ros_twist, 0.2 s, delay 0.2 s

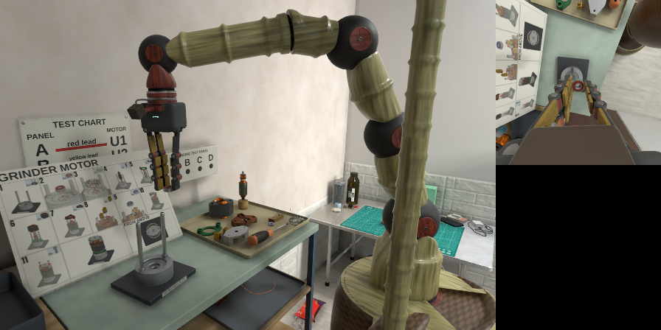R 399 470 245, 0 -2 -100, -89 -45 1, 24. Camera -244 781 440, 74 -64 -22, -65 -76 0

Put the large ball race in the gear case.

twist: {linear: {x: 0.009, y: 0.066, z: -0.100}, angular: {x: 0.02, y: 0.00, z: 0.13}}
gripper: {position: 0.019}
